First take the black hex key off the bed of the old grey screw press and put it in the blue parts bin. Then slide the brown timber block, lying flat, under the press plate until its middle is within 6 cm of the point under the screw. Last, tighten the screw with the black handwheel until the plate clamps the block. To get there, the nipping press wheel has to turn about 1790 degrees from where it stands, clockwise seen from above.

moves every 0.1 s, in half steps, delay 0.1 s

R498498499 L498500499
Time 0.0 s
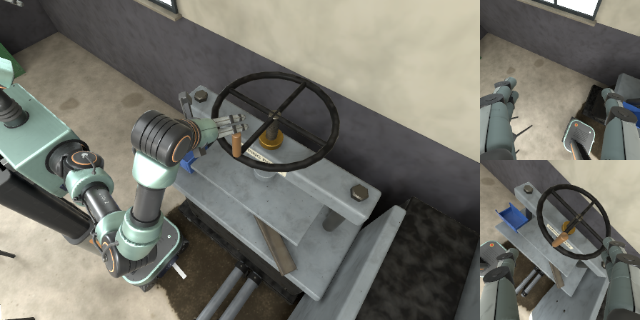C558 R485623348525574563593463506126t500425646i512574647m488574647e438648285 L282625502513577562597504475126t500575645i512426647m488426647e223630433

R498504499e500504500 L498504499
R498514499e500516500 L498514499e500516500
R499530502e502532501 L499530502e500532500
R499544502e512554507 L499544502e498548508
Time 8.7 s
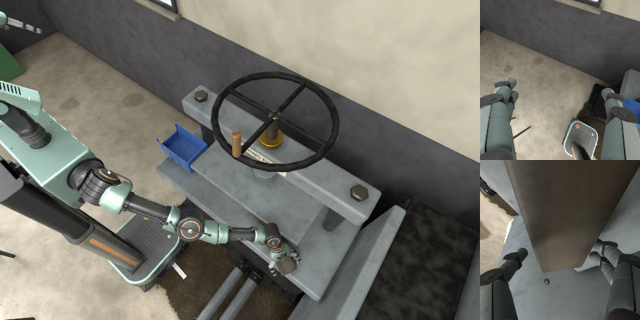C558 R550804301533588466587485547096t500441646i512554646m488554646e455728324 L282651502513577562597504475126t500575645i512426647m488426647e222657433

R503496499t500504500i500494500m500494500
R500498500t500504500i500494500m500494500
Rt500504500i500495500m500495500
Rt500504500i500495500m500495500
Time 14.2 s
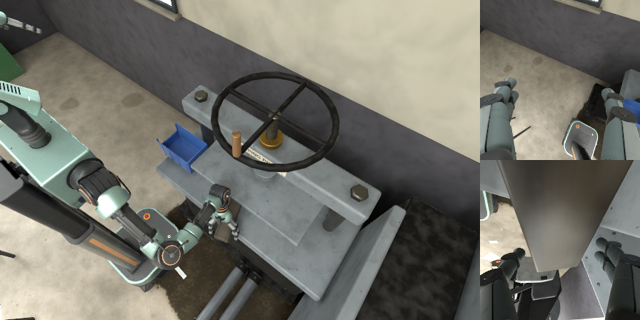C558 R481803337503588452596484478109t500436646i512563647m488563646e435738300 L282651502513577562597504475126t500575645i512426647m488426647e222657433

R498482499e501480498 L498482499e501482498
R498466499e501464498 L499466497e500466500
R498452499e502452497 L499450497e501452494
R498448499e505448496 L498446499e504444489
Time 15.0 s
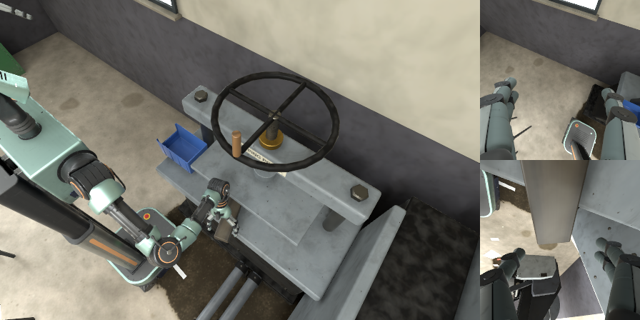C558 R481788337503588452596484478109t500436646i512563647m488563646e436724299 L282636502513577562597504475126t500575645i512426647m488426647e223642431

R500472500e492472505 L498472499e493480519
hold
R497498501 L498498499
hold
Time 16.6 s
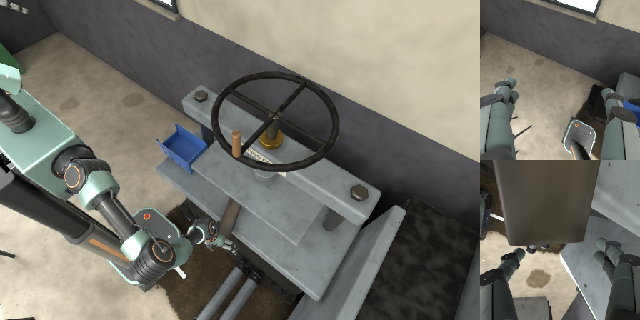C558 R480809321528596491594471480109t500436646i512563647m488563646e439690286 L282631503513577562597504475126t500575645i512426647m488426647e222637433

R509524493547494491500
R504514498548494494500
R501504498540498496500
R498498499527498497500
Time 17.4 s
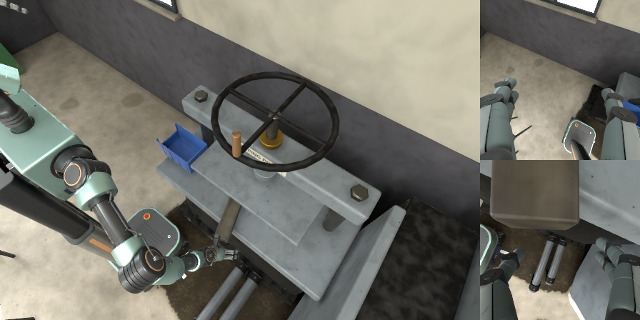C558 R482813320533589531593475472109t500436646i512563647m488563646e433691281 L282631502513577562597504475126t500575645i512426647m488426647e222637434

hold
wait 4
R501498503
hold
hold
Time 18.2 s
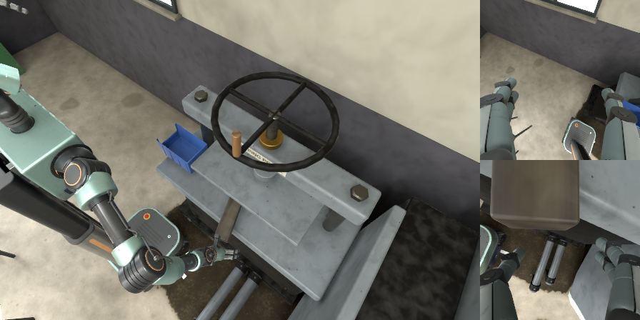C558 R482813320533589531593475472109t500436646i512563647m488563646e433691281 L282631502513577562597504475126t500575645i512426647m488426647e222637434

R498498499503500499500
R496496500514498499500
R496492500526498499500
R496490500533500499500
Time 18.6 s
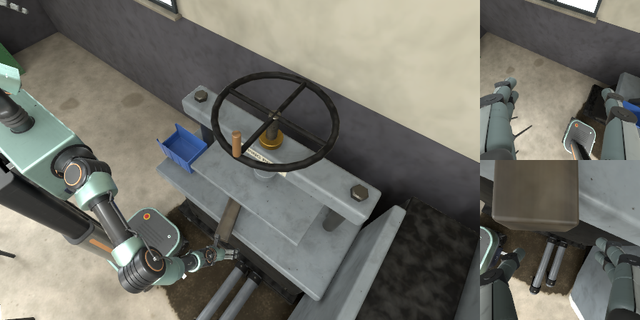C558 R482813321533589533593476472109t500436646i512563647m488563646e432691281 L282631502513577562597504475126t500575645i512426647m488426647e222637434

R493484500540500498500
R487476502549498496500
R486472504551498496500
R487470506552498494500
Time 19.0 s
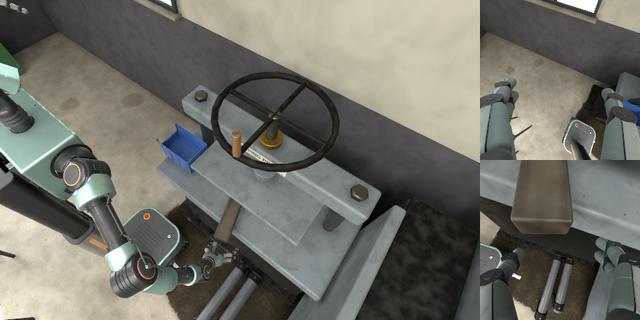C558 R480809321534574559593484466109t500436646i512563647m488563646e425696278 L282631502513577562597504475126t500575645i512426647m488426647e222637434

R487472513552496494500
R490476517552496494500
R493486524550498495500
R495496527545500494500
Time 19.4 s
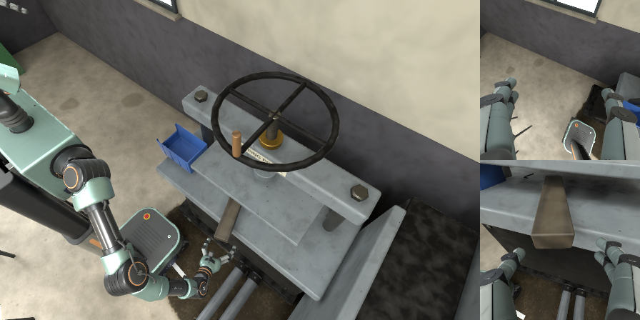C558 R478803324535545582593494464109t500436646i512563647m488563646e415710280 L282631502513577562597504475126t500575645i512426647m488426647e222637434

R497500521530500497500
hold
hold
R500498500
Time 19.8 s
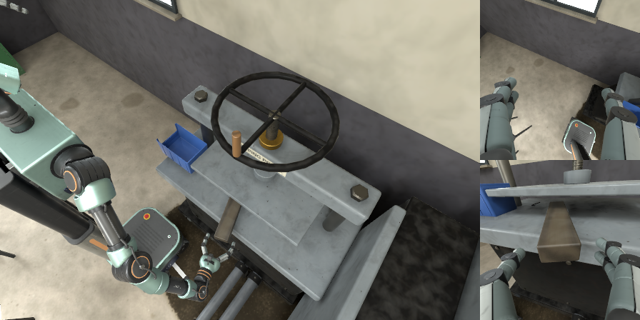C558 R477803328535525590593500463109t500436646i512563647m488563646e413723288 L282631502513577562597504475126t500575645i512426647m488426647e222637434

R502498501t500504500i500497500m500495500
R506502510501498498500t500505500i500496500
R508508521503496499500i500496500m500494500
R509510528504496500500t500503500i500496500m500494500
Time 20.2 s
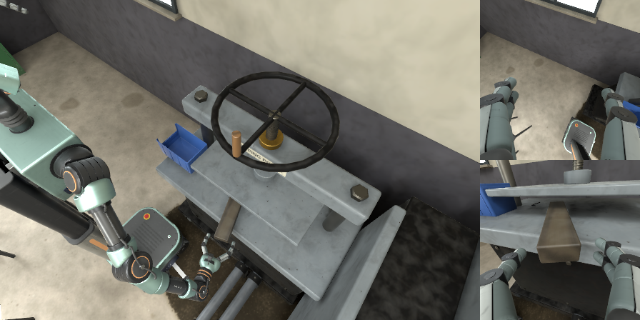C558 R477803329535525590593499464104t500439646i512561647m488560646e413723289 L281631502513577562597504475126t500575645i512426647m488426647e222637434

R508508526504498500500i500496500m500494500
R504504516t500502500i500496500m500494500
R501502505t500503500i500496500m500494500
Rt500503500i500496500m500494500
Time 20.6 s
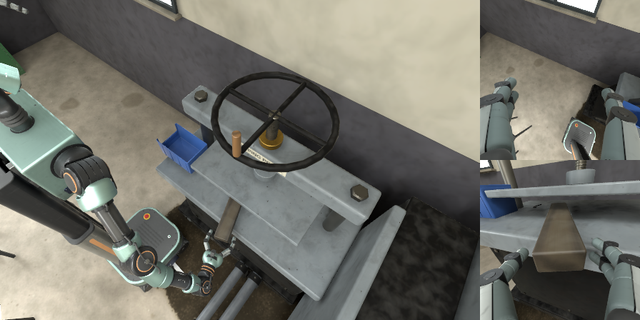C558 R479805334533522592594500466095t500442646i512556647m488553646e415728294 L282631502513577562597504475126t500575645i512426647m488426647e222637434

Rt500503500i500496500m500494500
Rt500504500i500495500m500494500
Rt500504500i500495500m500494500
Rt500504500i500495500m500495500
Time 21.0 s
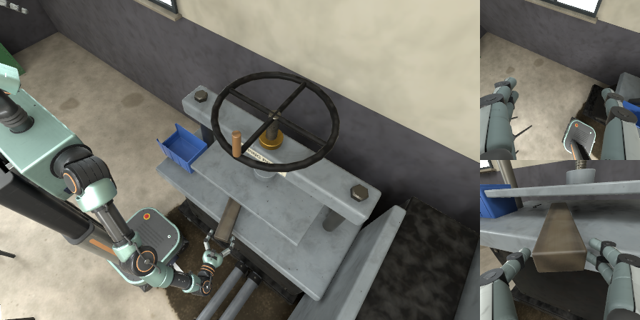C558 R479805334533523592594500466086t500446646i512552647m488546646e415728294 L282631502513577562597504475126t500575645i512426647m488426647e222637434

Rt500504500i500495500m500495500
Rt500504500i500495500m500495500
Rt500504500i500495500m500499500
Rt500504500i500495500
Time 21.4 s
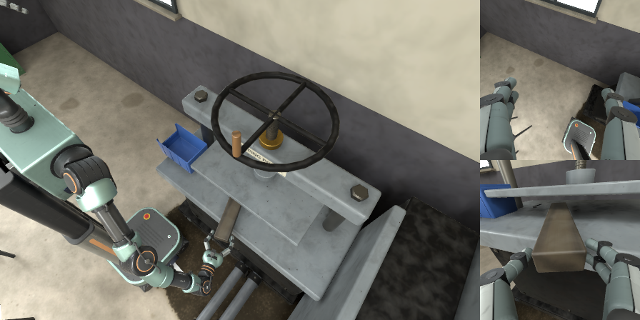C558 R479805334533523592594500466077t500450646i512546647m488542646e415728294 L282631502513577562597504475126t500575645i512426647m488426647e222637434

Rt500504500i500495500m500501500
Rt500504500i500495500
Rt500505500i500495500
R498498503501498498500t500501500i500499500
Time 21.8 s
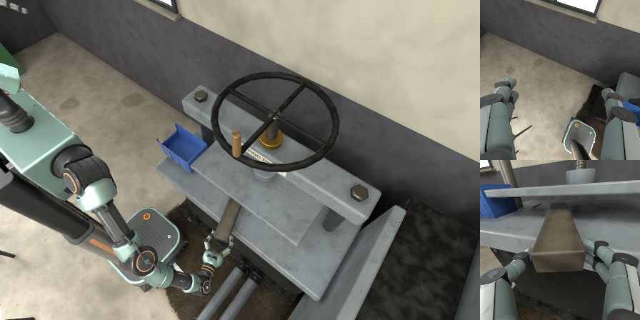C558 R479805334533523592594500466069t500455646i512541647m488541646e415728294 L282631502513577562597504475126t500575645i512426647m488426647e222637434

R488498523501486498500t500511499i500491499m500491499
R479498548500474500500t500524496i500481497m500481498
R475498562500472500500t500533492i500472494m500474495
R476498567500472500500
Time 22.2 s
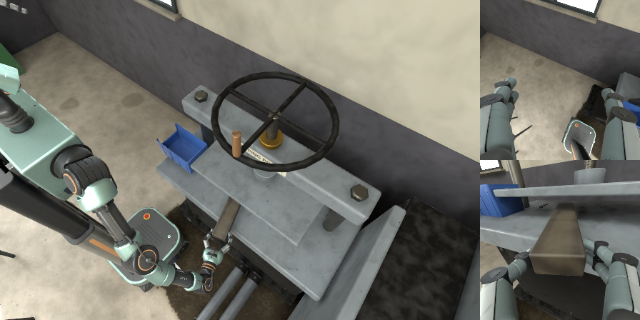C558 R477805338525522594597500474066t500458645i512541647m488540646e416728296 L282631502513577562597504475126t500575645i512426647m488426647e222637434

R477498566500474500500t500532492i500470494m500473495
R481498561500476500500
R483498553500480500500
R487498546500484500500
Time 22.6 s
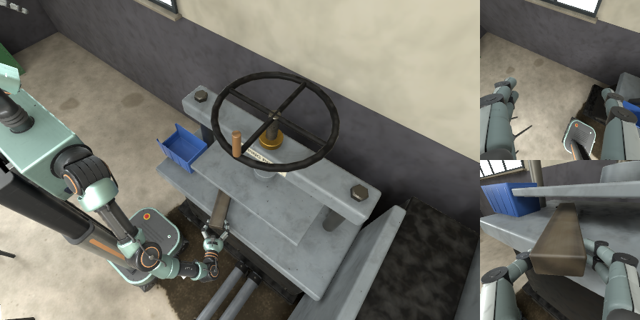C558 R472805351509522597600500491064t500459645i512540647m488540646e417730299 L282631502513577562597504475126t500575645i512426647m488426647e222637434

R488498540500486500500
R490498536500488500500
R494498522498492499500
hold
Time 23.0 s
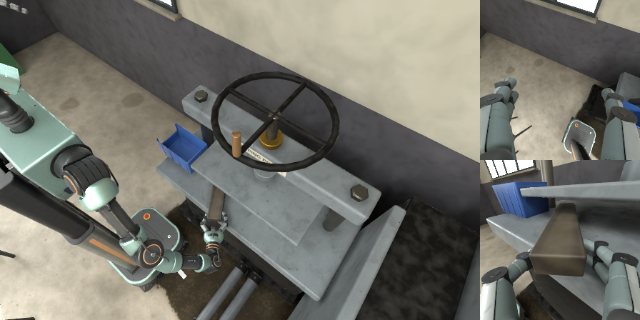C558 R470805359500522598600500500064t500459645i512540647m488540646e418731302 L282631502513577562597504475126t500575645i512426647m488426647e222637434

R499498502500498500500
hold
R497498501500498500500
R492498505500494500500
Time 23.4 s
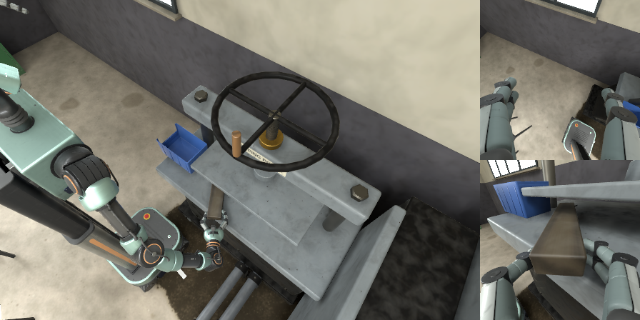C558 R469805361498522597600500502064t500459645i512540647m488540646e419731302 L282631502513577562597504475126t500575645i512426647m488426647e222637434

R487498511500490500500
R484498516500488500500
R483498518500488500500
R487498511500490500500
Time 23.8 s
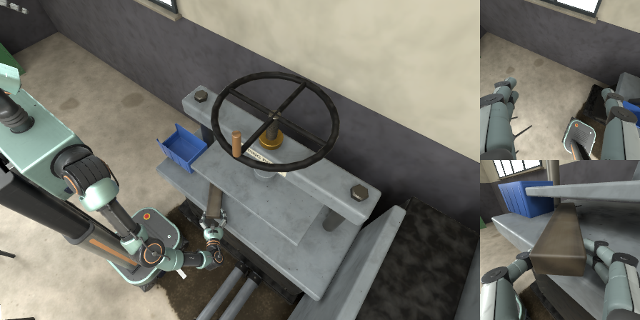C558 R467805363494522597600500507064t500459645i512540647m488540646e419732303 L282631502513577562597504475126t500575645i512426647m488426647e222637434

R492498505
hold
hold
hold
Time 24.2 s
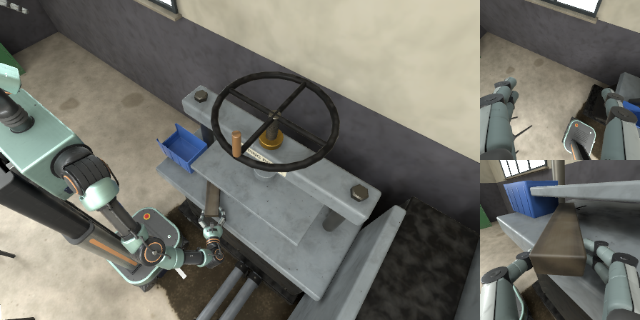C558 R466805364490522597599500510064t500459645i512540647m488540646e419732303 L282631502513577562597504475126t500575645i512426647m488426647e222637434

hold
R503498515500500500500
R505498531
R503498541500502500500
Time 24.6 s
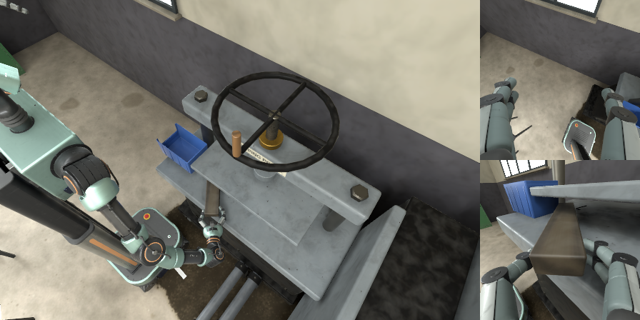C558 R466805366490522597599500510064t500459645i512540647m488540646e419732304 L282631502513577562597504475126t500575645i512426647m488426647e222637434

R499498541
R493498540500504500500
R488498537500506500500
R479498532500508500500
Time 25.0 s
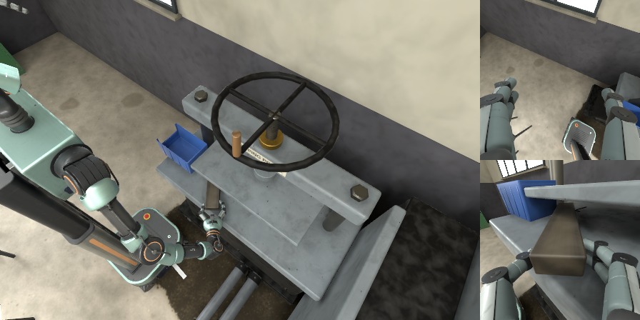C558 R466805374492522597600500508064t500459645i512540647m488540646e418734305 L282631502513577562597504475126t500575645i512426647m488426647e222637434

R471498525500510500500
R465498516500516500500
R463498511500518500500
R475498504
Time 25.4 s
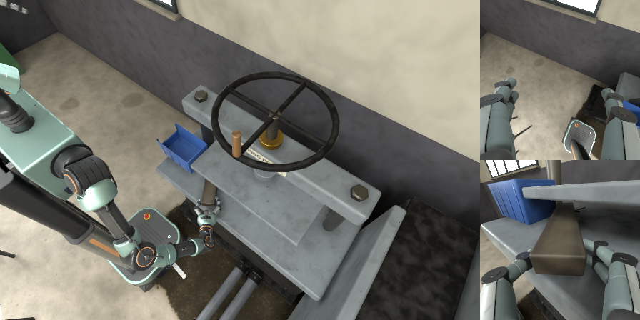C558 R460805379501523597600500499064t500459645i512540647m488540646e411734300 L282631502513577562597504475126t500575645i512426647m488426647e222637434

hold
hold
hold
hold
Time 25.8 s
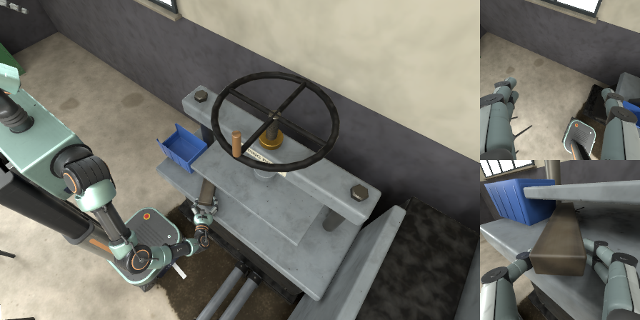C558 R458805379504523597600500496064t500459645i512540647m488540646e408733298 L281631502513577562597504475126t500575645i512426647m488426647e222637434

R500498500
R500498500
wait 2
R486498508500510500500
R470498519500520500500
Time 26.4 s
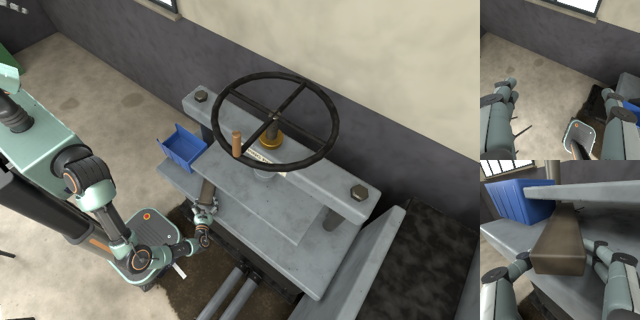C558 R458805379504523597600500496064t500459645i512540647m488540646e408733298 L282631502513577562597504475126t500575645i512426647m488426647e222637434

R464500530500524500500
R468500542500524500500
R482498554500520500500
R495498567500516500500
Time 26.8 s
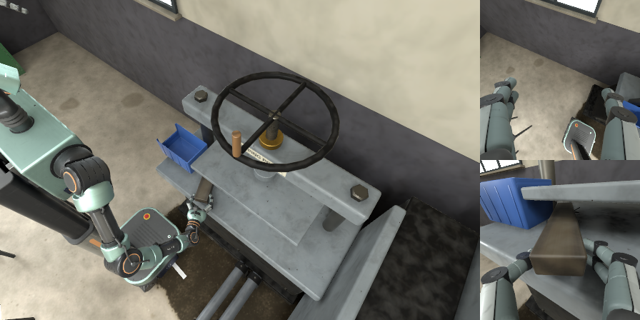C558 R452805385518523596598500482064t500459645i512540647m488540646e399734295 L281631502513577562597504475126t500575645i512426647m488426647e222637434

R509498575500512500500
R515498576502510501500
R521498575500510500500
R523498572500514500500
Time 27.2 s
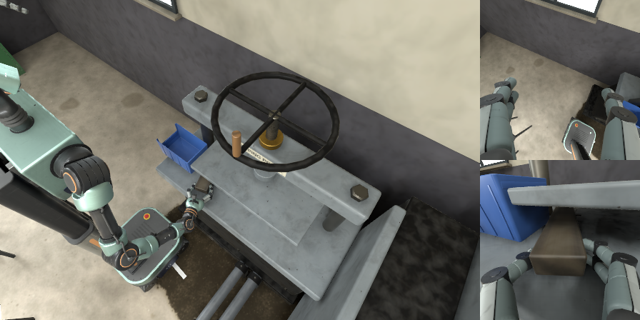C558 R452805398526523594596500473064t500459645i512540647m488539646e394740303 L281631502513577562597504475126t500575645i512426647m488426647e222637434

R518498557500522500500
R509498540500528500500
R503498523500530500500
R501498510500530500500
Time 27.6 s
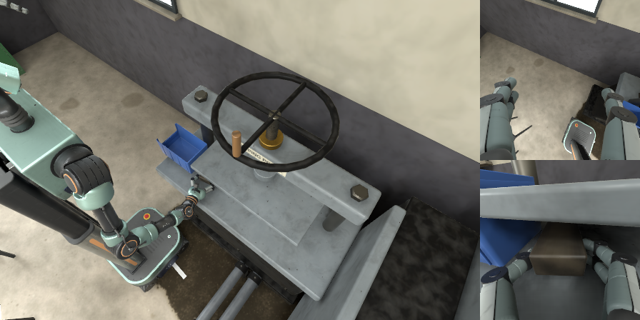C558 R457805412540522589591500459064t500459645i512540647m488539646e389745313 L282631503513577562597504475126t500575645i512426647m488426647e222637434

R500498500500528500500
R501498498500524500500
R501498498500522500500
R502498497500520500500
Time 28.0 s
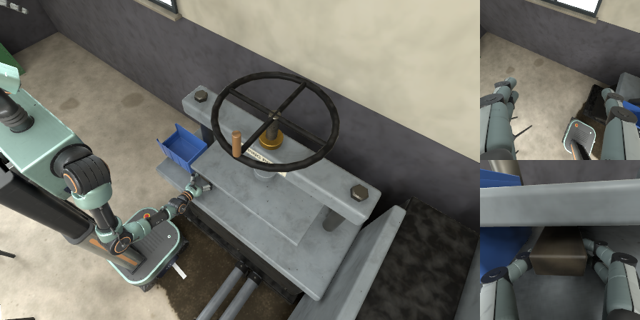C558 R457805414556523580582500443064t500459645i512540647m488539647e382747317 L281631503513577562597504475126t500575645i512426647m488426647e222637434

R503498495503520499500
R503498495503520499500
R504498493500522500500
R504498489500524500500
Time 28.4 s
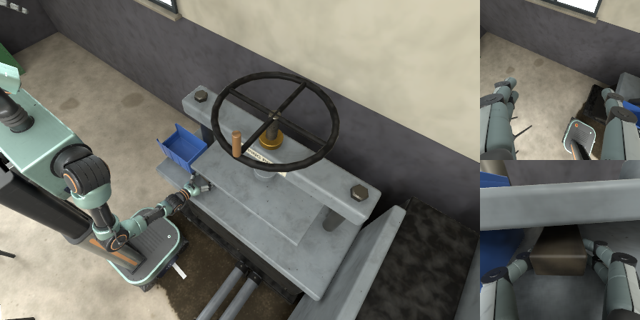C558 R458805413566522572574500433064t500459645i512540647m488539647e377748320 L282631503513577562597504475126t500575645i512426647m488426647e222637434

R504500486500526500500
R506500482500530500500
R507498476500532500500
R507498472500534500500
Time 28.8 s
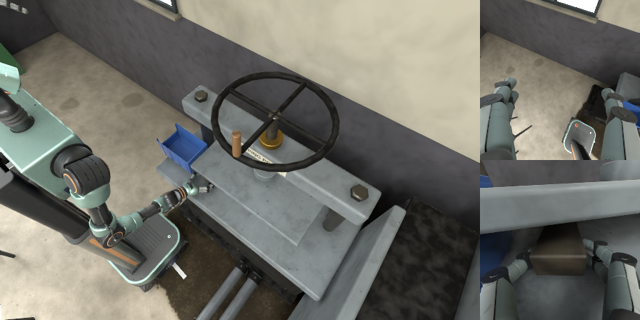C558 R459805411576522562563500423064t500459645i512540647m488539647e372748324 L281631503513577562597504475126t500575645i512426647m488426647e222637434

R509500468500534500500
R511500465500536500500
R512498460500536500500
R511498458500536500500
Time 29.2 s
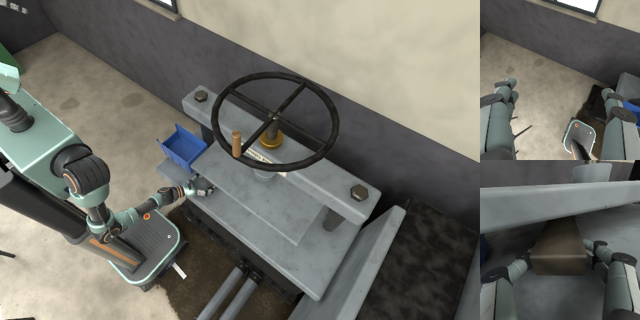C558 R461805404589522540541500409064t500459645i512540647m488539647e368748328 L281631503513577562597504475126t500575645i512426647m488426647e222637434

R511500453501536498500
R513500450501536498500
R514500445500534500500
R516500442502534501500
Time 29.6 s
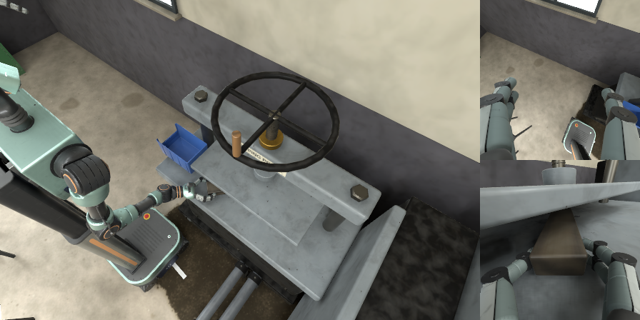C558 R464805396595522520521500402064t500458645i512539647m488539647e367748331 L281631503513577562597504475126t500575645i512426647m488426647e222637434

R516500442502534501500
R514500445500530500500
R512500452500526500500
R511500458500522500500
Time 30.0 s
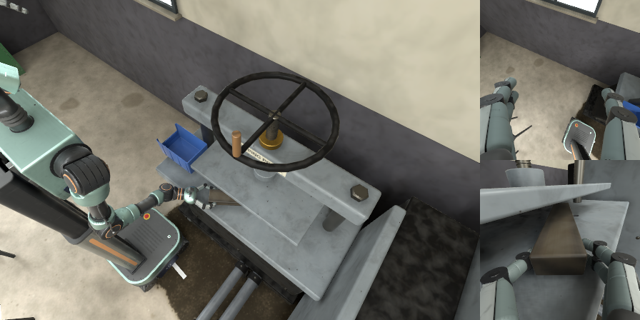C558 R467805382597522496496500400064t500458645i512539647m488539647e369749332 L281632503513577562597504475126t500575645i512426647m488426647e222637434

R510500459500520500500
R509500461500520500500
R510500464502518501500
R509500468502516501500
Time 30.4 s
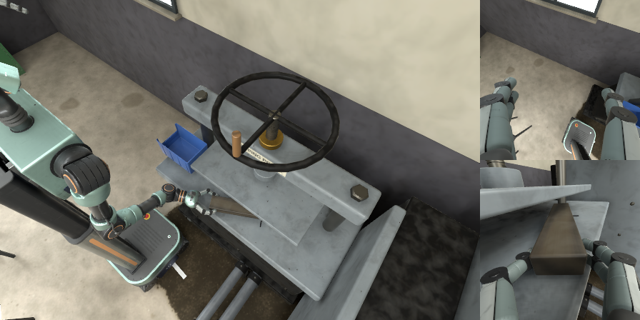C558 R469805374596522483483500402064t500458645i512539647m488539647e371749331 L281632503513577562597504475126t500575645i512426647m488426647e222637434

R509500468500514500500
R507500472500514500500
R506500482
R503500490
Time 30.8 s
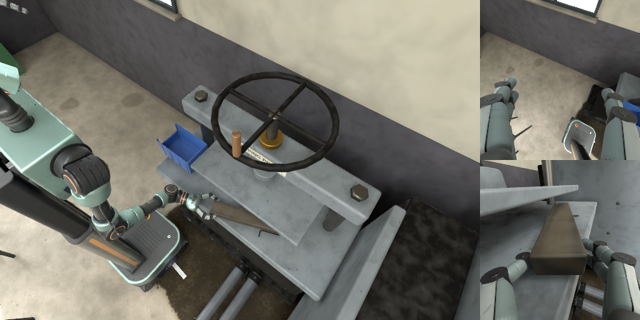C558 R470805368594522474474500404064t500458645i512539647m488539647e374749330 L281632503513577562597504475126t500575645i512426647m488426647e222637434

hold
hold
R505500499500508500500
R511500502500516500500
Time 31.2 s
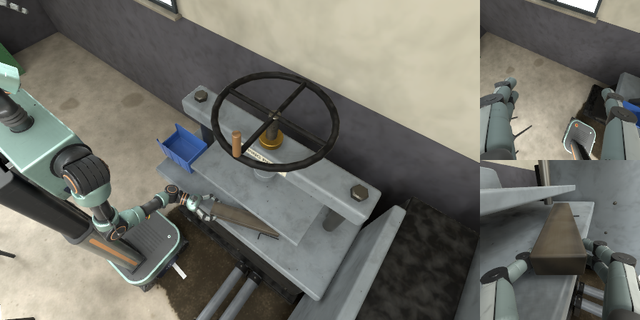C558 R471805367594522473472500404064t500458645i512539647m488539647e374749330 L281631503513577562597504475126t500575645i512426647m488426647e222637434

R512500503500518500500
R512498503500518500500
R513498501502516501500
R512500500503516499500
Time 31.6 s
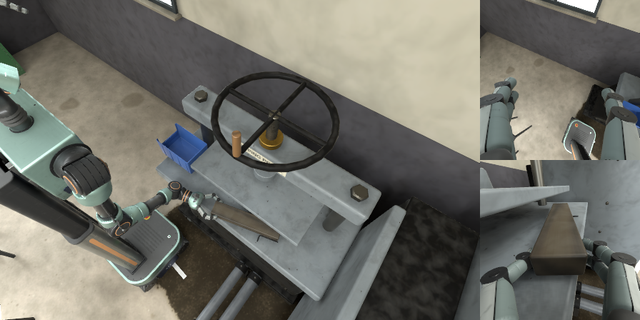C558 R472805367591522465464500407063t500458645i512539647m488539647e377751335 L281631503513577562597504475126t500575645i512426647m488426647e222637434

R512500500501516498500
R509500501500514500500
R505498499
hold
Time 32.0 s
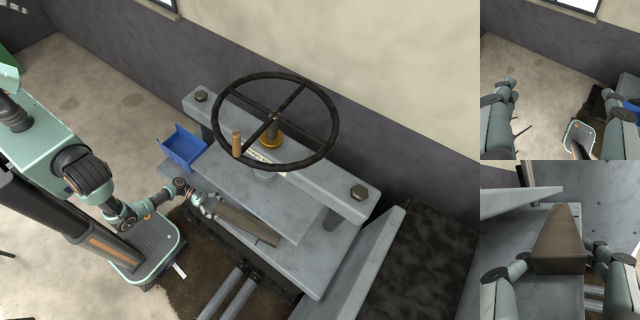C558 R475805368587522457456500410064t500458645i512539647m488539647e381751340 L281631503513577562597504475126t500575645i512426647m488426647e222637434

R500500496500504500500
hold
hold
hold
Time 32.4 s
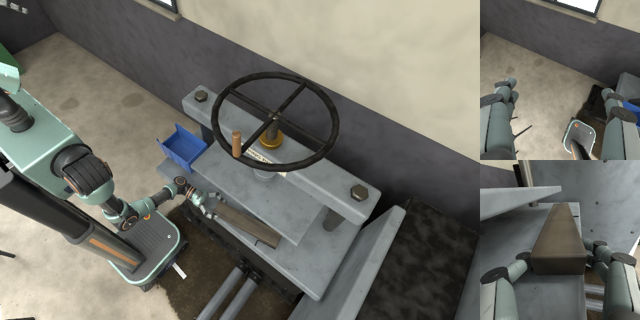C558 R475805368586522455454500411064t500458645i512539647m488539647e382751340 L281631503513577562597504475126t500575645i512426647m488426647e222637434

hold
hold
R500500496
hold
